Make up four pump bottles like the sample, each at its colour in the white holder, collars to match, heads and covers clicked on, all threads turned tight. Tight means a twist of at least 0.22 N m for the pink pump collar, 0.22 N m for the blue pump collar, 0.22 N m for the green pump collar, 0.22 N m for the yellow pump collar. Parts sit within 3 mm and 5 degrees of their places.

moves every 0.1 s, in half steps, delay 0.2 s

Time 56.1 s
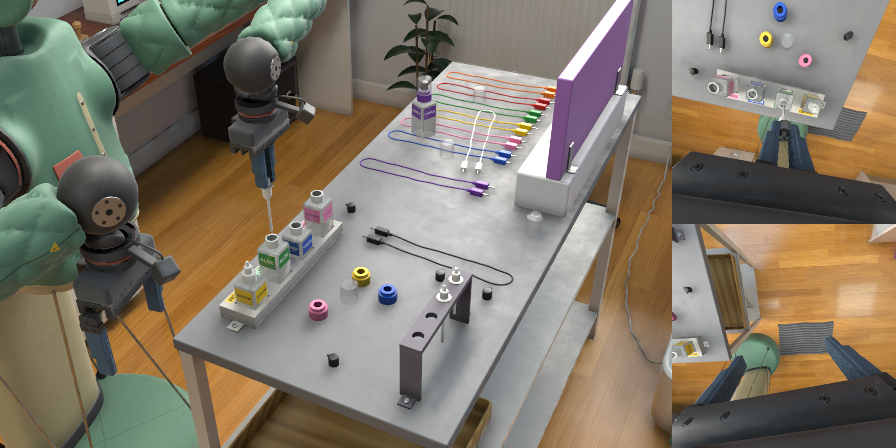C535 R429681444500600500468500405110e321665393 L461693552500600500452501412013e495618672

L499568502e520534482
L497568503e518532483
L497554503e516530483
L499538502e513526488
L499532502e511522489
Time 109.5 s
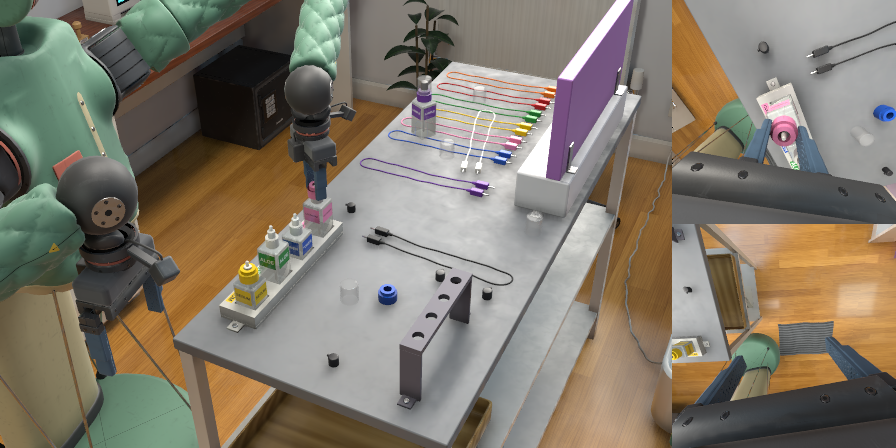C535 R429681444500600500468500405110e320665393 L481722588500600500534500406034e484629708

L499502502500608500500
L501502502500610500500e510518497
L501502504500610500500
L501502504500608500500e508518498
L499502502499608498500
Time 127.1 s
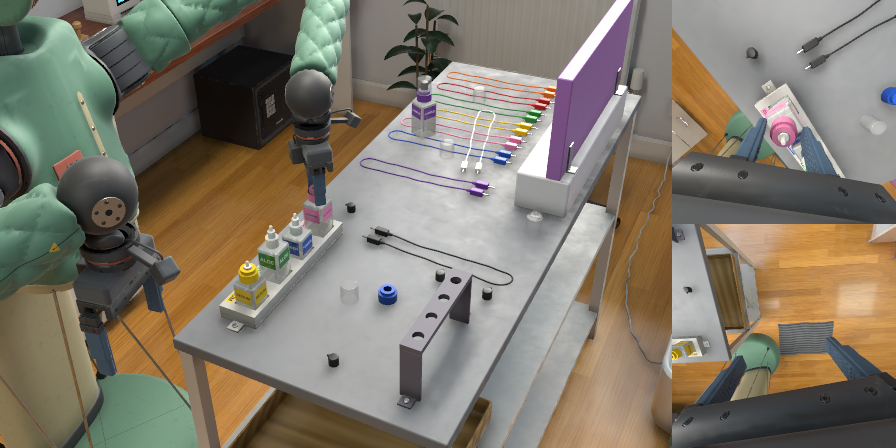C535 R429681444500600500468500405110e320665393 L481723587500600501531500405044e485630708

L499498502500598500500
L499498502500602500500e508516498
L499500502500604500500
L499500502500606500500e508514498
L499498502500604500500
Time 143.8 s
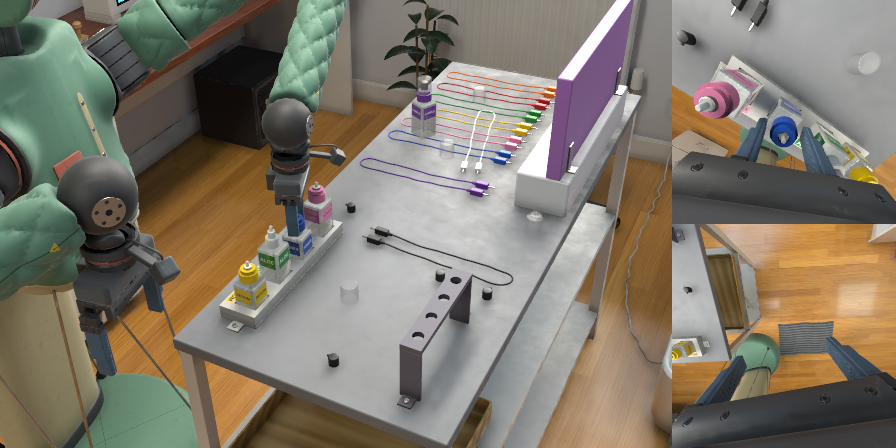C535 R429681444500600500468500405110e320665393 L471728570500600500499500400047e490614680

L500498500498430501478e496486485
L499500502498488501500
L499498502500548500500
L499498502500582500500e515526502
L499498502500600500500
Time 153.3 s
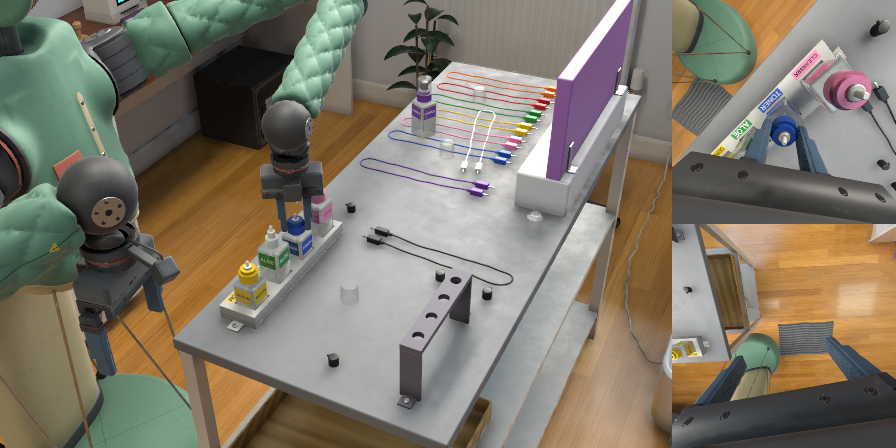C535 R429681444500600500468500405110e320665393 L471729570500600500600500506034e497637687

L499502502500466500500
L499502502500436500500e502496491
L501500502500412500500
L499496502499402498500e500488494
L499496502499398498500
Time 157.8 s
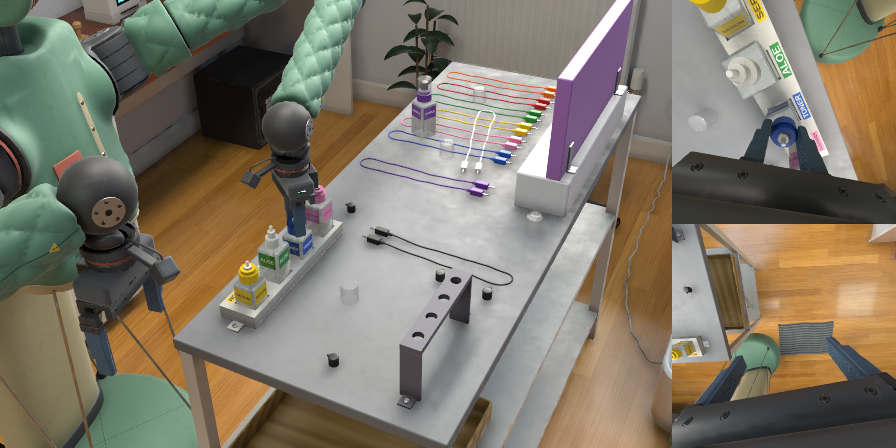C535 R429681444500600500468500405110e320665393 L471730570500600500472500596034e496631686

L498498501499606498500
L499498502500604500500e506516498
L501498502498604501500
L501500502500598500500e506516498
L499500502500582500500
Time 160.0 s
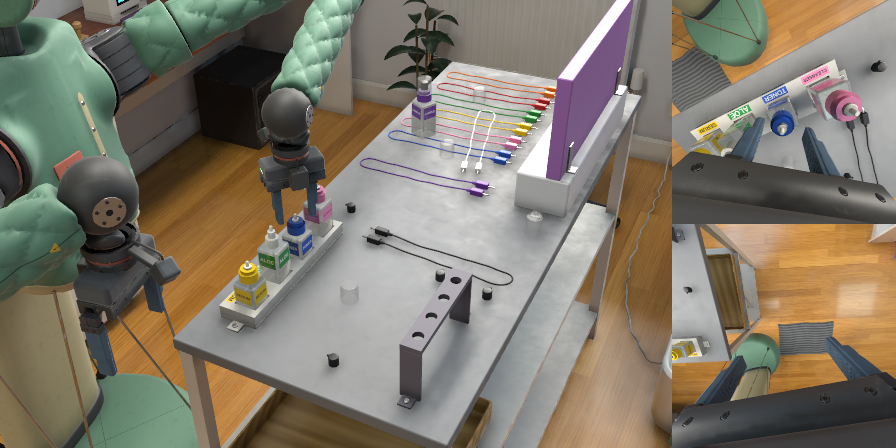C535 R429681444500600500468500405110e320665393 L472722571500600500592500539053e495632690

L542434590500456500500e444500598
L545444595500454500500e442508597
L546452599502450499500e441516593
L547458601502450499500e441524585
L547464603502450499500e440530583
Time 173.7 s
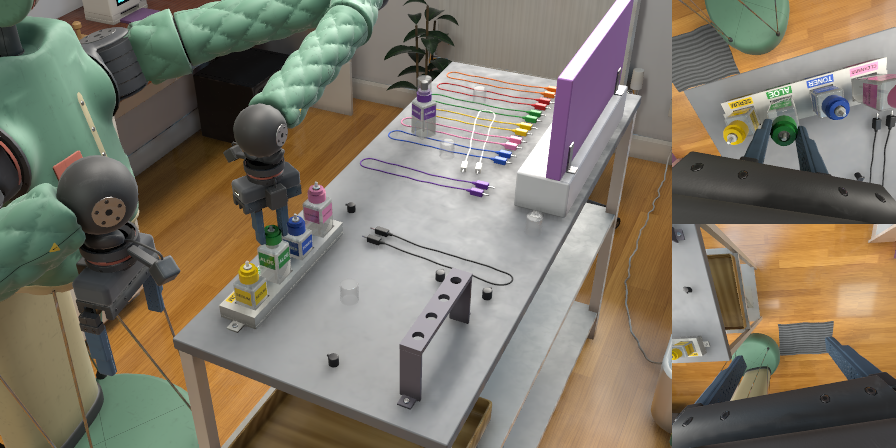C535 R429681444500600500468500405110e321665393 L462722552500600500589500545034e505648669

L499498502500548500500
L499498502500516500500
hold
hold
L499498502500468500513e501496496
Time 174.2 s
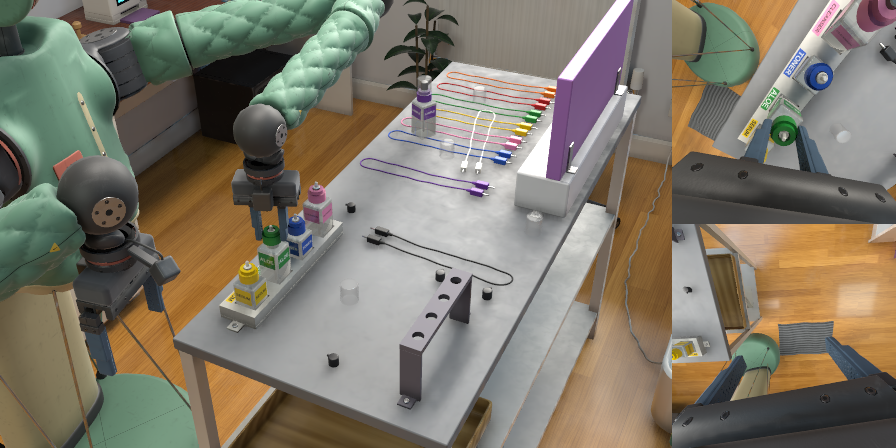C535 R429681444500600500468500405110e320665393 L462722552500600500599500489034e506651669

L499498502500434500500
L499498502500414500500e499488496
L499498502500404500500
L499498502500398500500e498488494
L499498502500396500500
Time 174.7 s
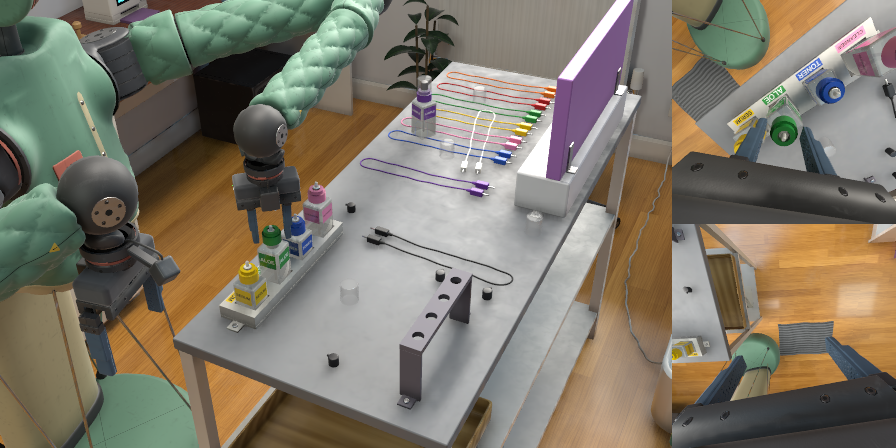C535 R429681444500600500468500405110e320665393 L462722552500600500595500530047e506649669

L499498502499396498500e500490494
L499498502499398498500
L499498502500398500500e498486494
L499498502500398500500
L499496502500396500500e498486492
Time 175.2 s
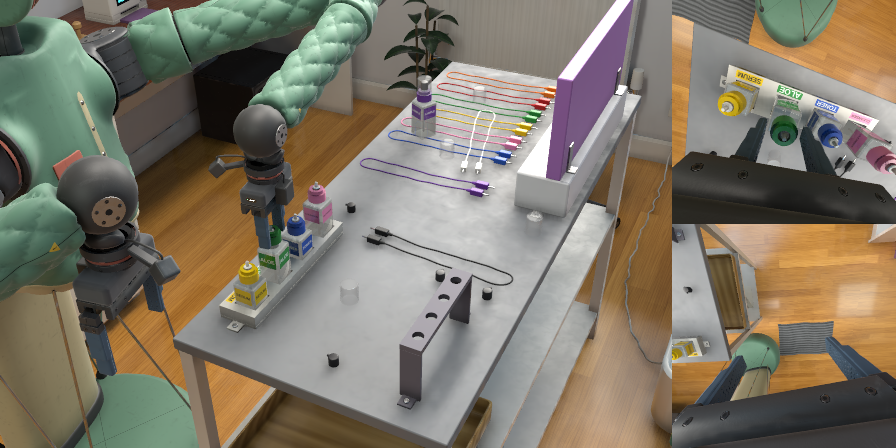C535 R429681444500600500468500405110e320664393 L462722552500600500528500596047e505645669

L499498502500396500500
L499498502500396500500e498486492
L499498502500398500500
L499496502499398498500e498486492
L499498502500398500500e498486492
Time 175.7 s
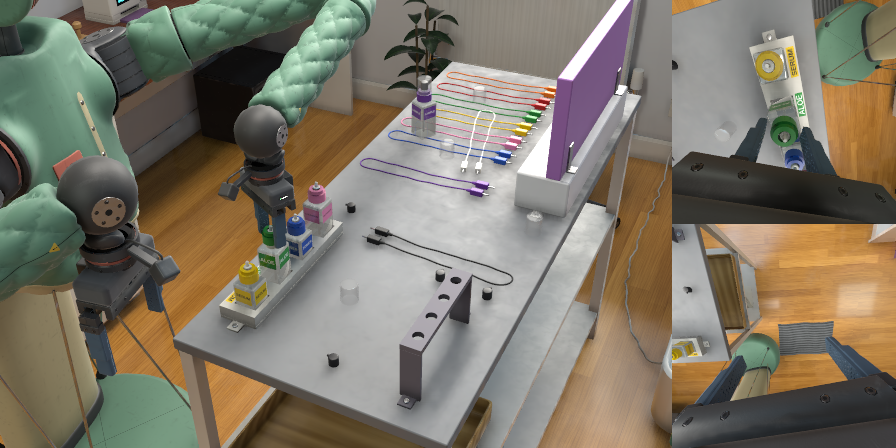C535 R429681444500600500468500405110e320665393 L462722552500600500435500576047e504640668

L499498502500400500500
L499498502500400500500e496482493
L499498502498398501500
L499498502499396498500e497484490
L499498502500394500500e497482488
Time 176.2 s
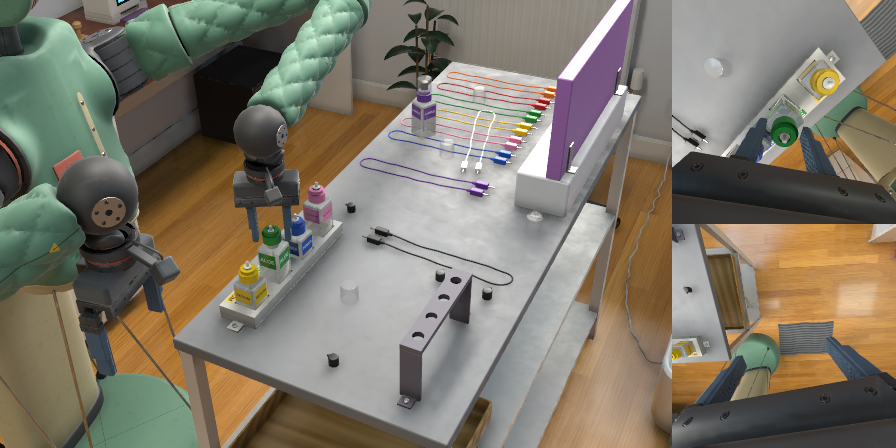C535 R429681444500600500468500405110e320665393 L462722552500600500401500489047e502634667

L499498502500398500500
L499498502500396500500e495482491
L498496501498398501500
L499496502500398500500e495480489
L499498502500400500500
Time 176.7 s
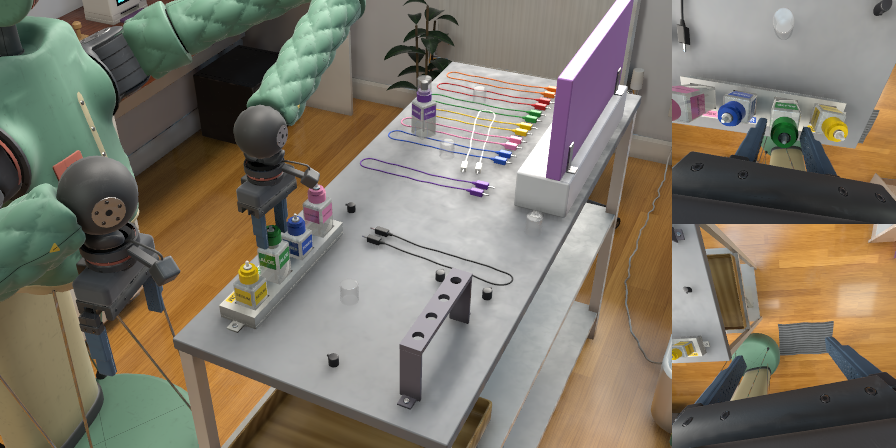C535 R429681444500600500468500405110e320665393 L462722552500600500455500411047e500628666

L499498502499410498500e494480487
L499498504500428500478
L499496502500488500500
L499498502500548500500e507516496
L499500502498584501500
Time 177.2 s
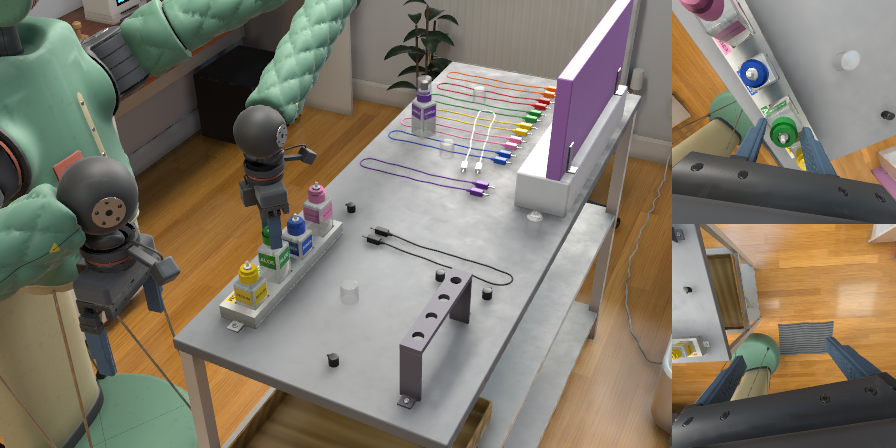C535 R429681444500600500468500405110e321665393 L462722552500600500538500408047e498622664

L499500502500598500500e513530501
L499500502500604500500
L498500501500602500500e512530499
L499500502500604500500
L499500502500604500500e512532499
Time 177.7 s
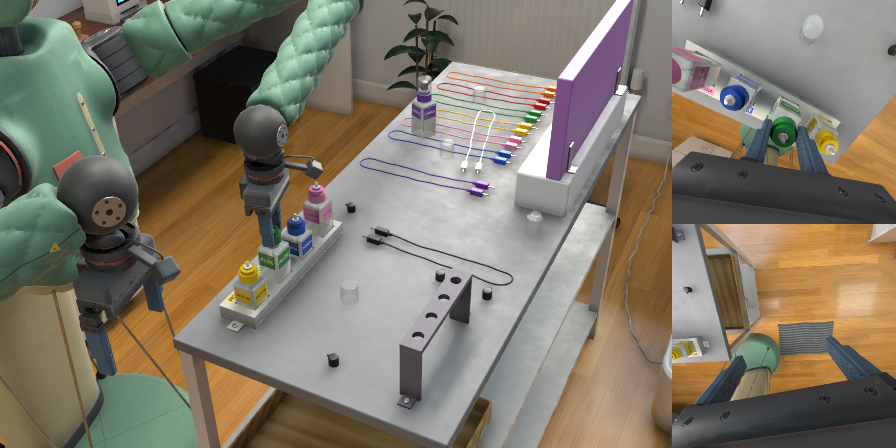C535 R429681444500600500468500405110e321665393 L462722552500600500467500405034e500628666

L499500502500602500500
L499500502500600500500e510524497
L499500502500602500500
L499500502500604500500e508526498
L499500504500602500500
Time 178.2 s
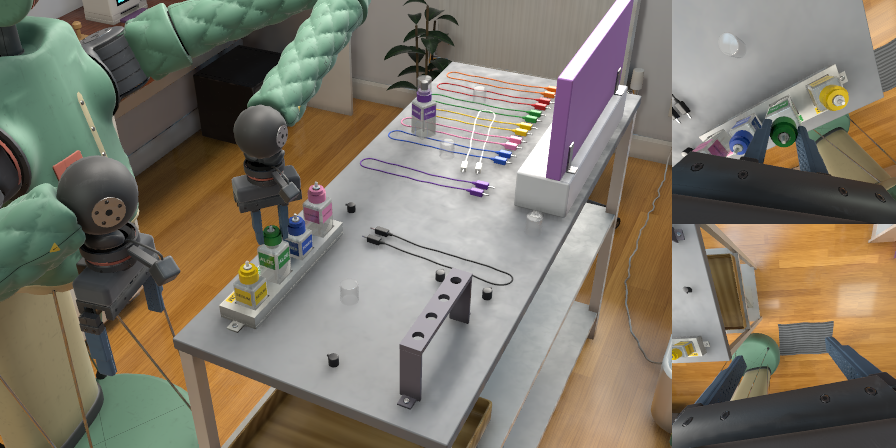C535 R429681444500600500468500405110e320665393 L462722552500600500403500475034e502634667

L499500504500602500500e508526498
L499500502500602500500
L499502502500604500500e507520494
L499502502499602498500
L499502502499604498500
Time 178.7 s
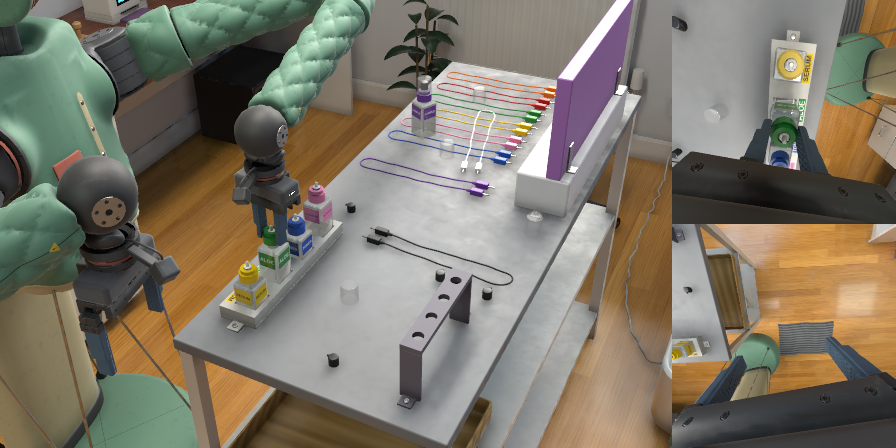C535 R429681444500600500468500405110e321664393 L462723552500600500426500567034e504640668

L501502502500604500500e507524494
L501502502500602500500
L499502502499602498500e505520495
L499502502499602498500
L501502502500604500500e505520495
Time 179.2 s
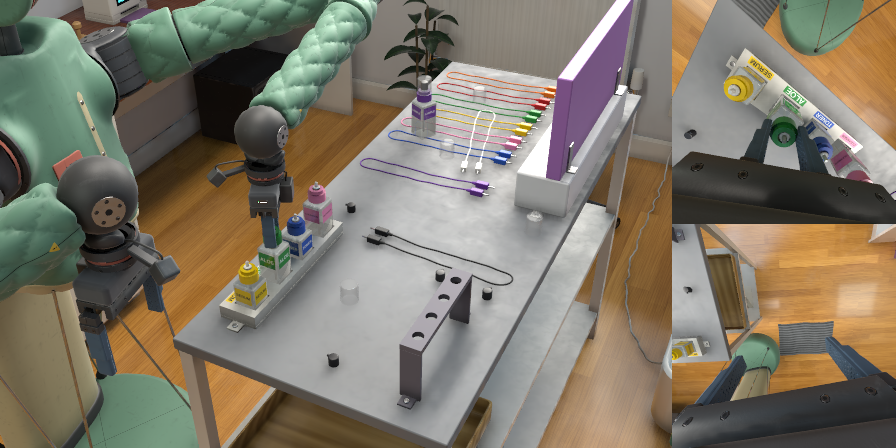C535 R429681444500600500468500405110e321664393 L462723552499600500515500599034e505645669

L501502502500604500500
L499502502499604498500e505518496
L499502502499600498500
L501502502500592500500
L501502502500578500500e503512495
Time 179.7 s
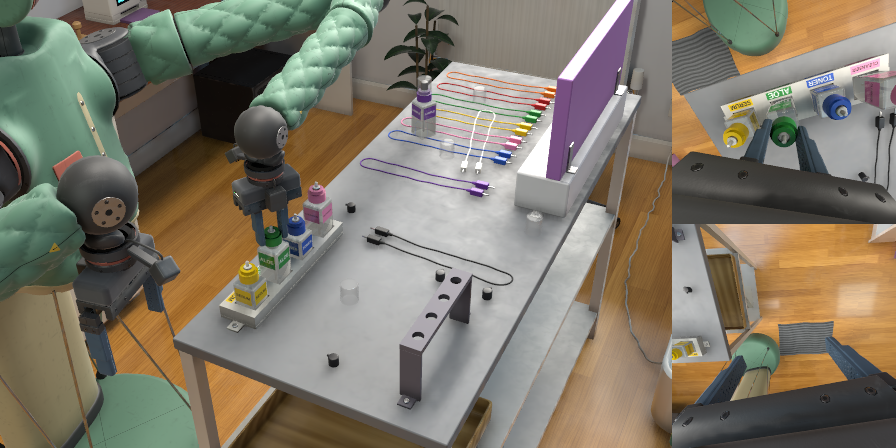C535 R429681444500600500468500405110e321665393 L461723552500600500590500543034e505649669

L499502502499544498500
L499502502499514498500
hold
hold
L501502502500468500513
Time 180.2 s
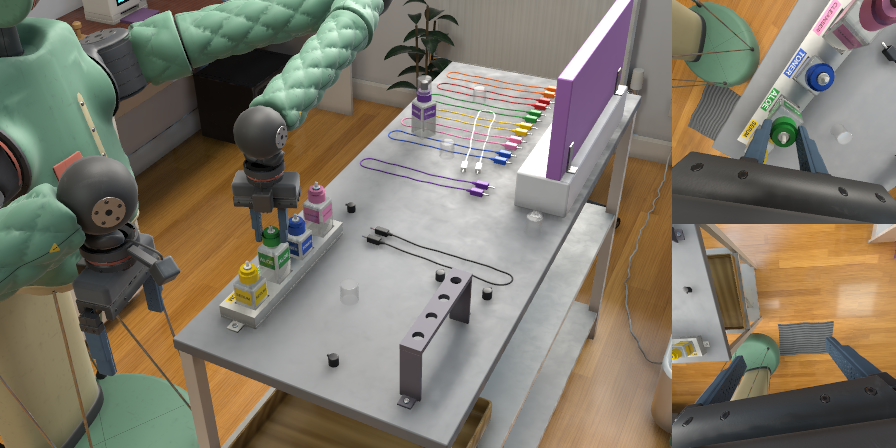C535 R429681444500600500468500405110e321665393 L461723552500600500599500489034e506650669

L501502502500434500500
L499502502499412498500e500492494
L499498502499400498500
L499496502500398500500e498486494
L499496502500398500500
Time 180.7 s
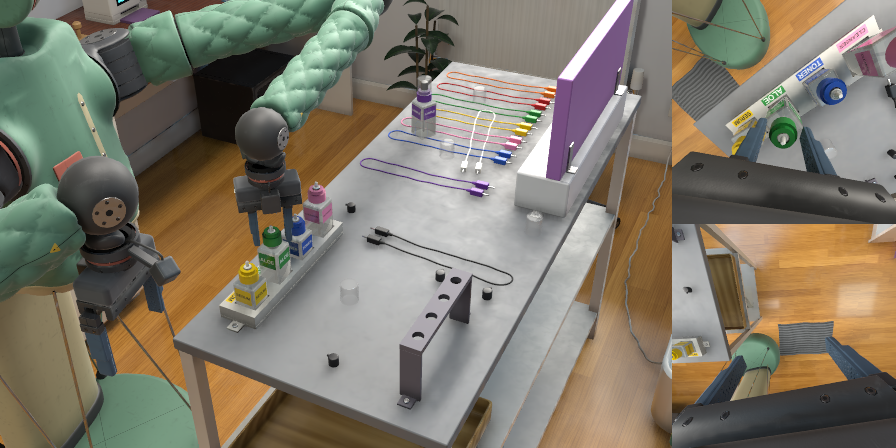C535 R429681444500600500468500405110e321665393 L462724552500600500595500531047e506649669

L499496502500396500500
L497498503500398500500e500490492
L499498502500398500500
L498496501500400500500e500488492
L499496502500398500500
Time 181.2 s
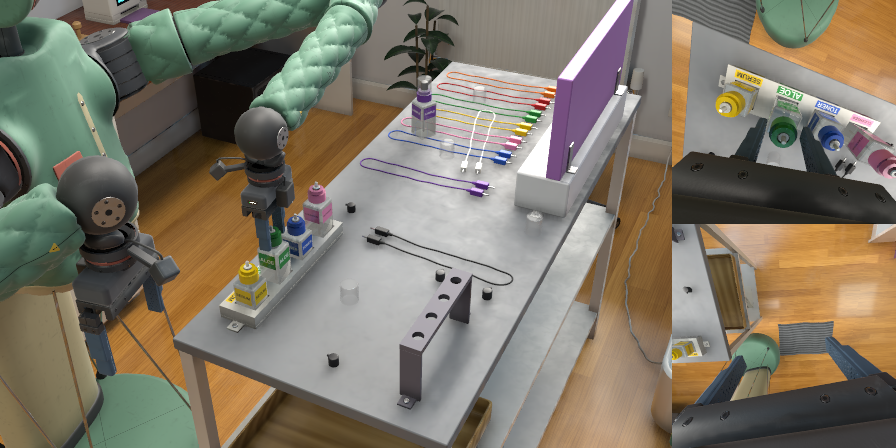C535 R429681444500600500468500405110e321665393 L462723553500600500527500596047e505645669

L499496502500396500500e496482493
L499500502500398500500
L499498502500396500500
L499496502500396500500e497486490
L499498502500398500500
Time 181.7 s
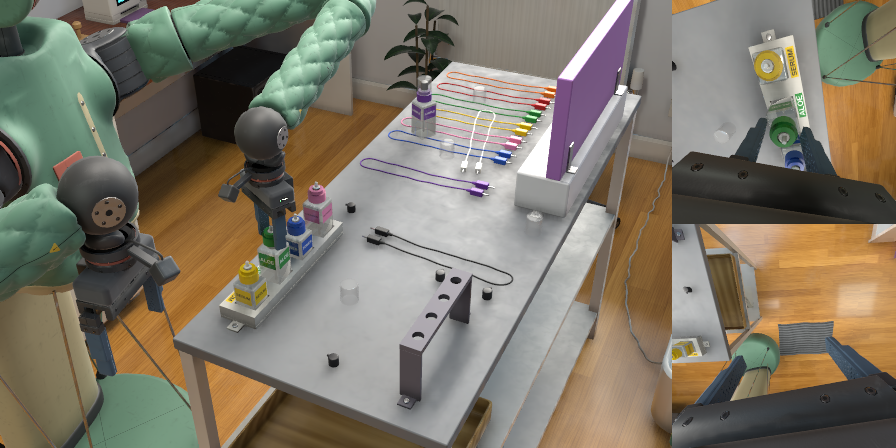C535 R429681444500600500468500405110e320665393 L462723552500600500435500576047e504640668

L499498502500398500500e497484490
L499496502500398500500
L499496502500398500500e497484490
L499498502500398500500
L499496502500396500500e495482491
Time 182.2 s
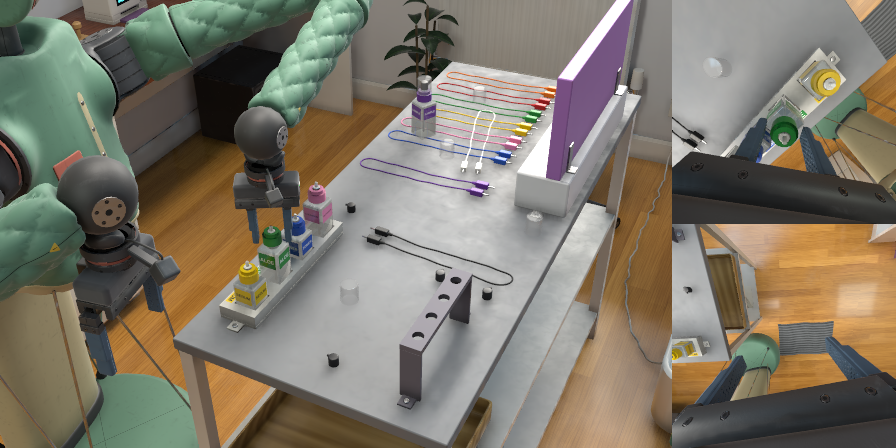C535 R429681444500600500468500405110e320665393 L462723552500600500401500488047e502635667

L499498502500398500500
L499498502500398500500e495482489
L499496502500398500500
L499496502500396500500
L499498502499398498500e494480487
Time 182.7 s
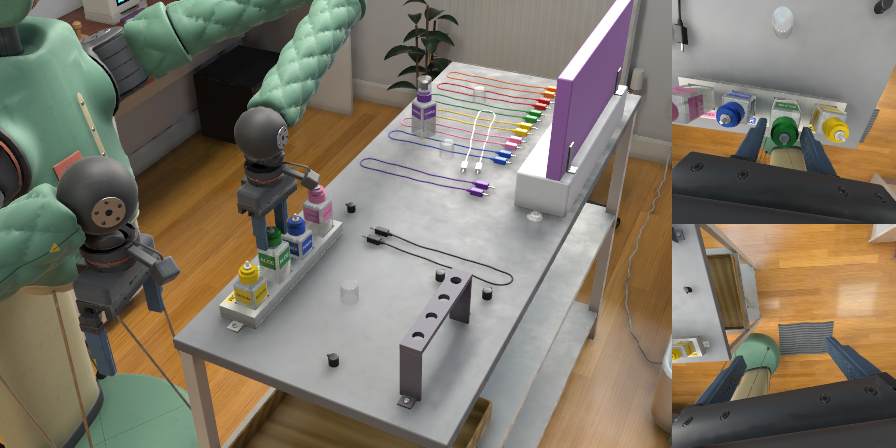C535 R429681444500600500468500405110e321665393 L462723552500600500454500411047e500629666

L499498502499410498500
L499498502500430500478
L499498502498488501500e501500496
L499498502498548501500
L499498502500582500500
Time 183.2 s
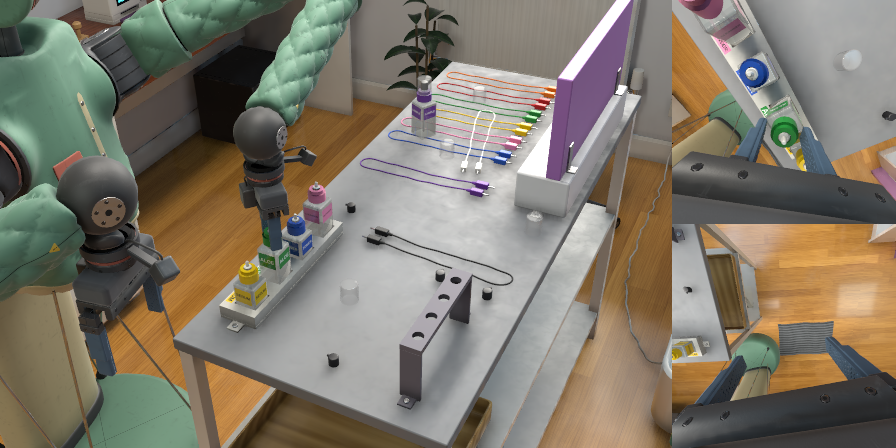C535 R429681444500600500468500405110e321665393 L462723552500600501539500408047e499624664

L499498502500596500500e512530499
L499498502500602500500
L499498502500602500500e510528497
L499498502500604500500
L499498502500604500500e510526497
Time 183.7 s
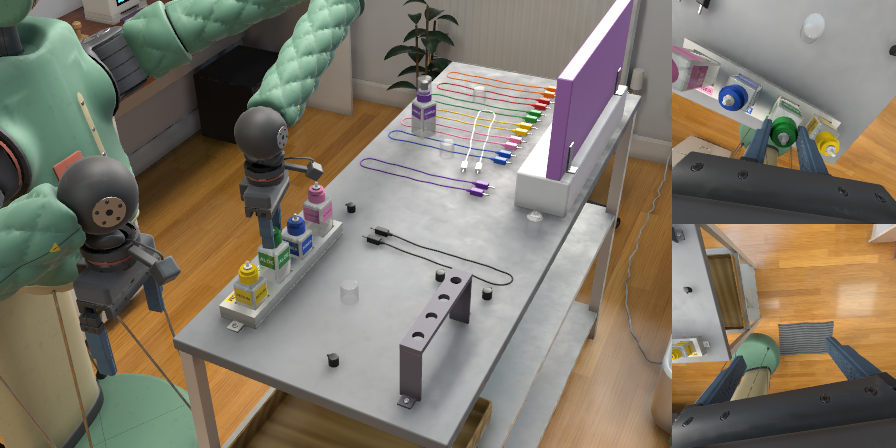C535 R429681444500600500468500405110e321665393 L462723552500600500468500405034e500629666

L499498502500602500500
L499498502500604500500e510526497
L499500502500604500500
L499498502500602500500e507522496
L499498502499600498500
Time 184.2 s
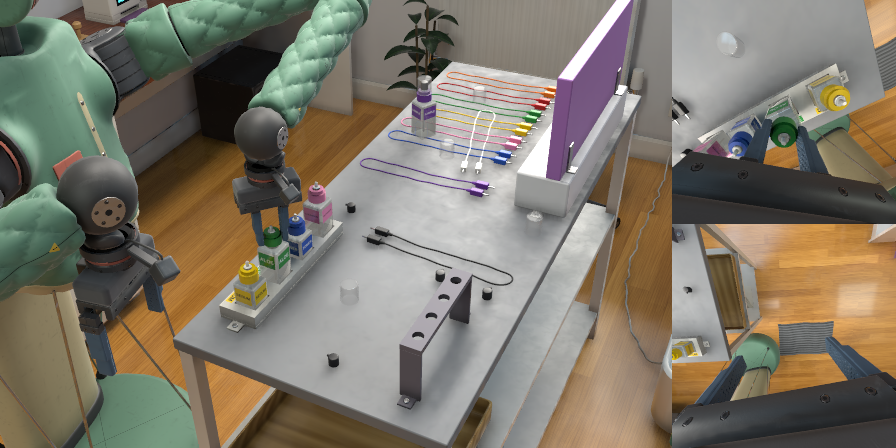C535 R429681444500600500468500405110e320665393 L462723552500600500403500475034e502635667

L499498502499604498500e508524498
L499498502500604500500
L499500502500604500500e507524496
L499500502500602500500
L499500502500600500500e505518496
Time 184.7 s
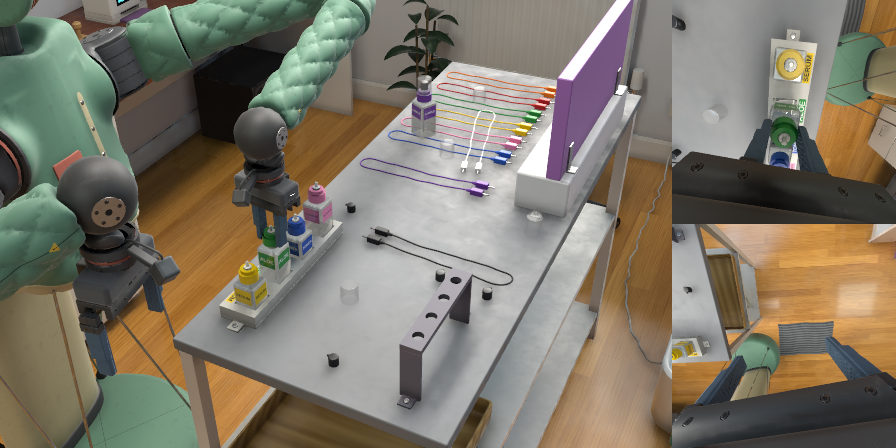C535 R429681444500600500468500405110e320664393 L462723552500600500426500567034e504641668

L499500502500600500500
L499500502499602498500e505520496
L499500502500602500500
L501500502500602500500e505518496
L501500502500602500500
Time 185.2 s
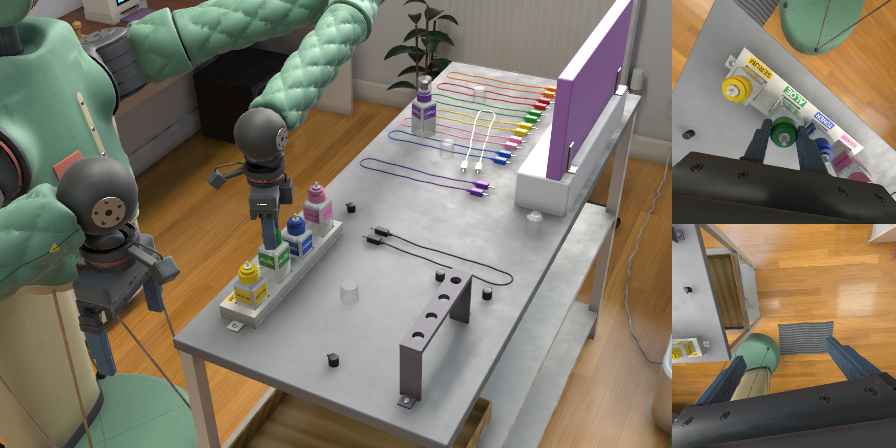C535 R429681444500600500468500405110e320665393 L461724552500600500514500599034e505645668

L499500502500602500500e505520496
L499500502499604498500
L499500502500602500500e505518496
L499500502500590500500
L499500502500576500500e503512497
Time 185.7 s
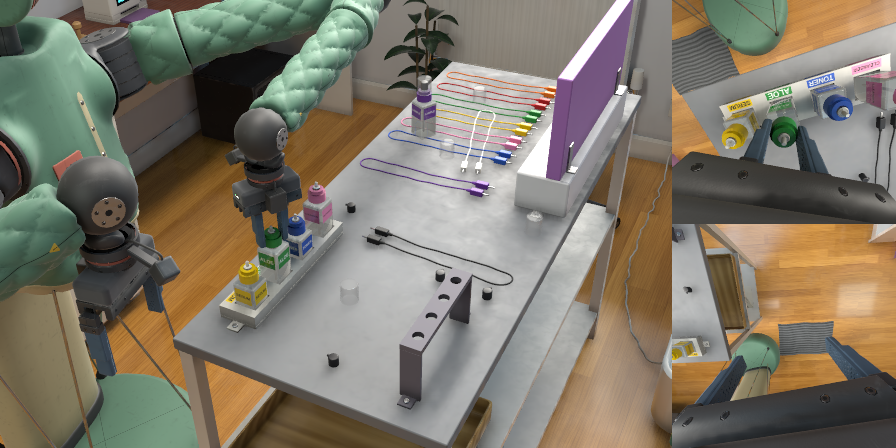C535 R429681444500600500468500405110e320665393 L462724552500600500590500543034e506649669

L499500502500544500500
L499500502500516500500
hold
hold
L499500502500468500513
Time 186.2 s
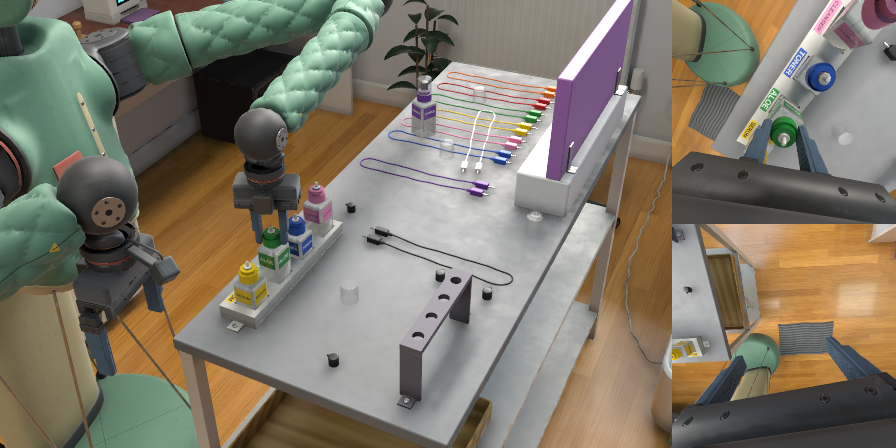C535 R429681444500600500468500405110e321665393 L462724552500600500599500489034e506651669

L499500502500434500500
L499500502500412500500e500492494
L499498502500400500500
L499496502500396500500e498486494
L499496502500398500500
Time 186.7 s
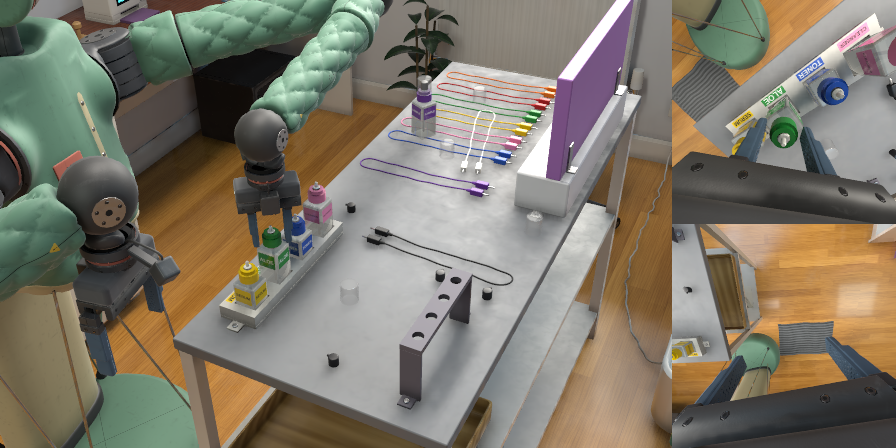C535 R429681444500600500468500405110e320665393 L462724552500600500595500530047e506650669

L499496502499396498500e498488492
L499498502500398500500
L499498502500398500500e498486492
L499496502500396500500
L499496502500396500500
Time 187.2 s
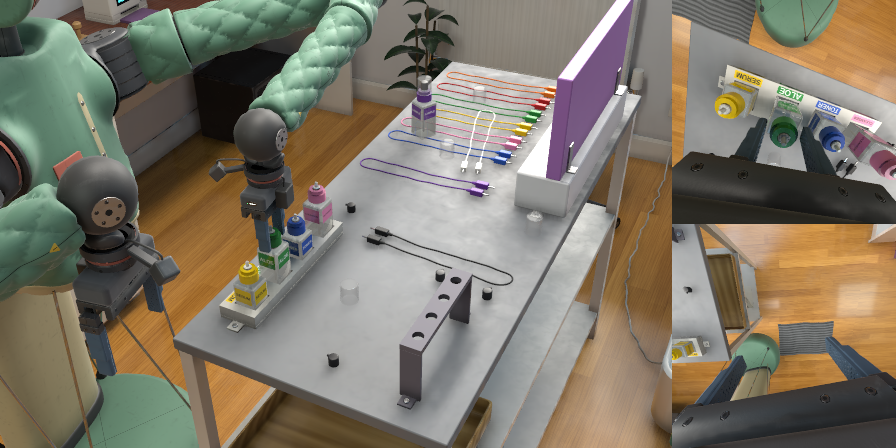C535 R429681444500600500468500405110e321665393 L462724552500600500527500596047e505646669

L499498502500396500500e500488492
L499498502500398500500
L499496502500396500500e497484490
L499498502500396500500
L499496502500396500500e498486492
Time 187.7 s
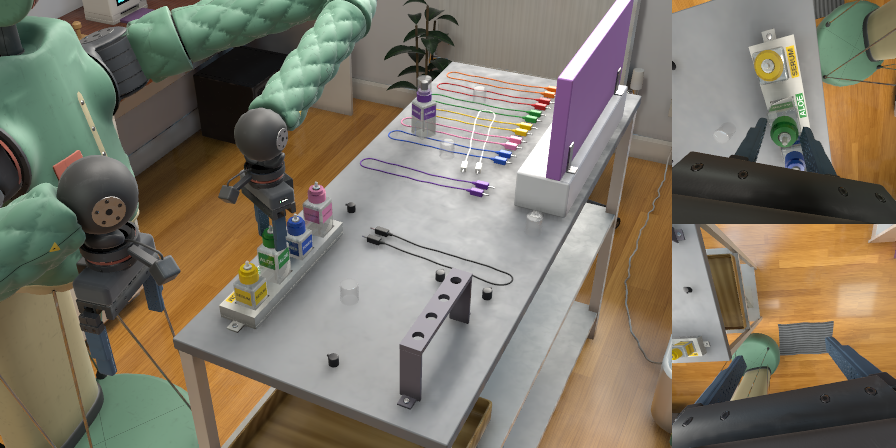C535 R429681444500600500468500405110e320664393 L462724552500600500435500576047e504641668

L499498502500396500500
L499498502500398500500e497486490
L499498502500396500500
L499496502500396500500e496482493
L499496502500396500500
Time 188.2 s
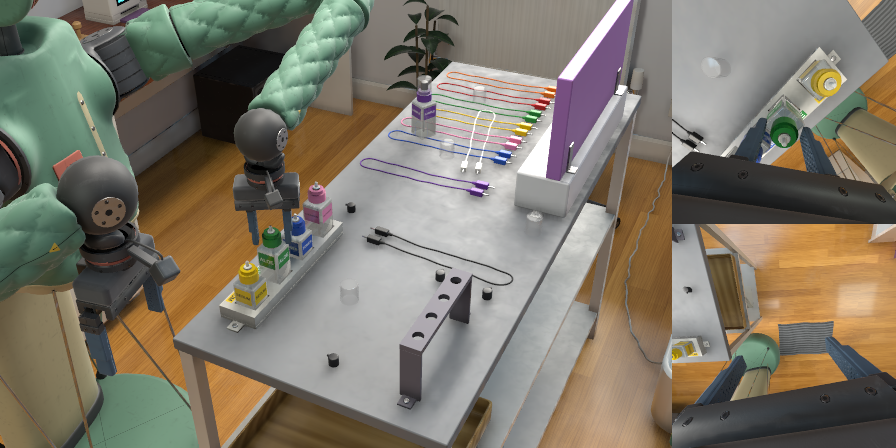C535 R429681444500600500468500405110e320665393 L462724552500600500401500488047e503636667

L499496502500396500500e495482491
L499498502500398500500
L499498502499400498500
L499498502499410498500e497484490
L499498502500428500478
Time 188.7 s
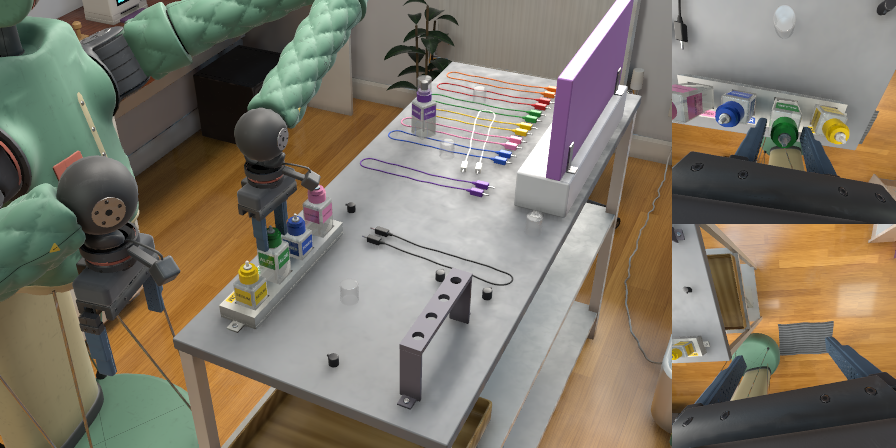C535 R429681444500600500468500405110e321665393 L462724552500600500456500410047e501630666

L499496502500488500500
L499498502498550501500e506516498
L499498502498584501500
L499498502500600500500e510526499
L499498502500604500500
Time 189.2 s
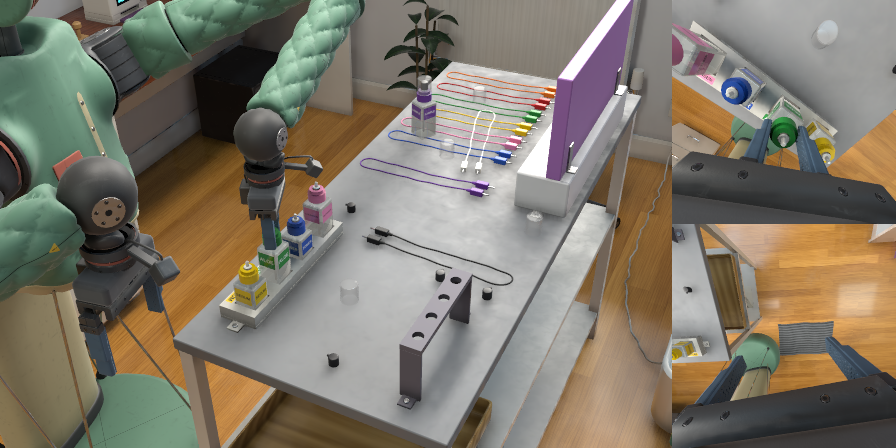C535 R429681444500600500468500405110e320665393 L462724552500600500485500401034e500628665

L498498501500604500500e510530499
L499498502500604500500e508524498
L499498502500604500500
L499498502500604500500e508526498
L499498502500604500500
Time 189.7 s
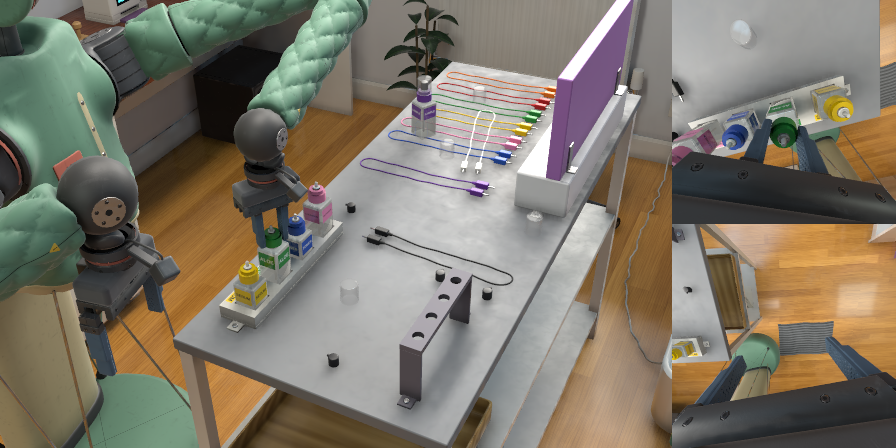C535 R429681444500600500468500405110e320665393 L462724552500600500410500457034e502634667

L499498502500604500500e508522498
L499498504500606500500
L499498502500606500500e507522496
L499500502501606498500
L499498502501602498500e507520494
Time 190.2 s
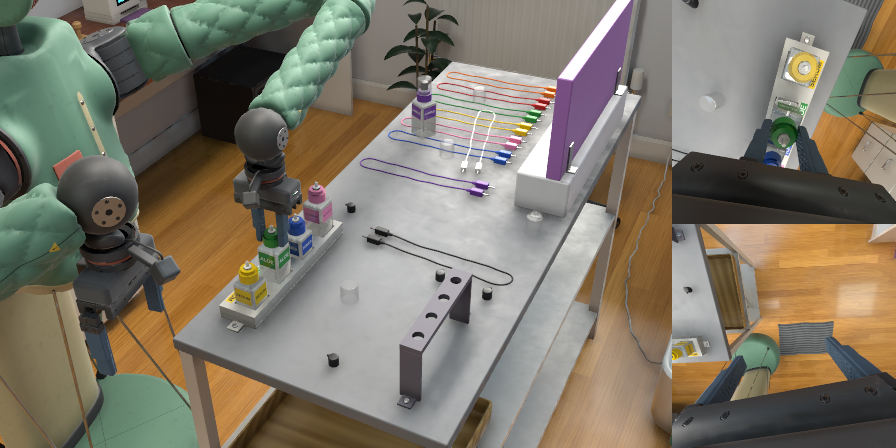C535 R429681444500600500468500405110e320664393 L462724552500600500414500552034e504640668

L499498502500604500500e505520496
L499498502500604500500
L499498502500606500500e505518496
L499498502500606500500
L499498502500604500500e505520496
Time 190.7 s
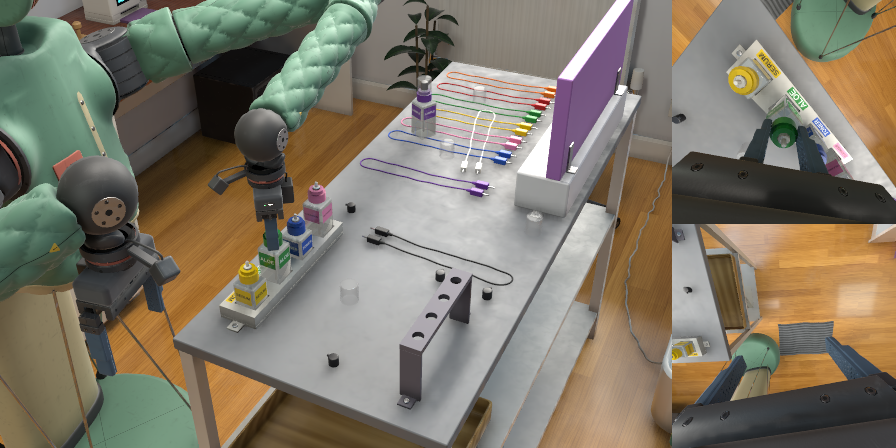C535 R429681444500600500468500405110e320664393 L462724552500600500497500600034e505645668

L499498502500604500500
L499498502500602500500e505518496
L499498502499594498500
L499500502499582498500e503512497
L499500504500550500500
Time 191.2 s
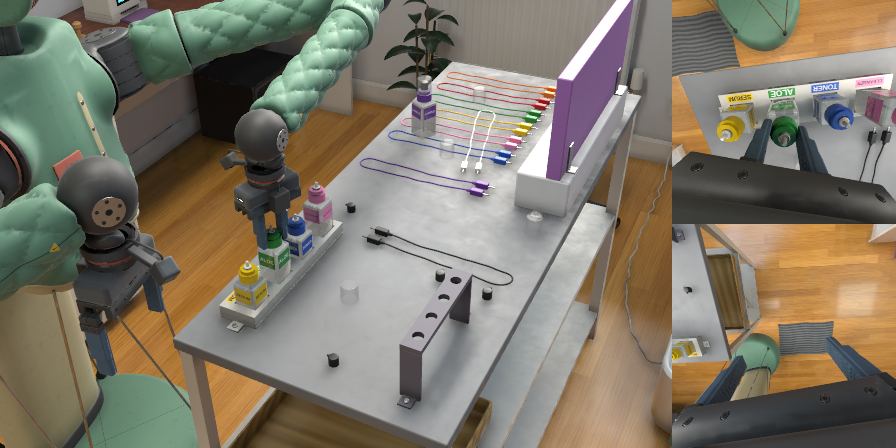C535 R429681444500600500468500405110e320664393 L462724552500600500581500559035e506649668

hold
hold
hold
L499498502500514500500
L499498502500528500500
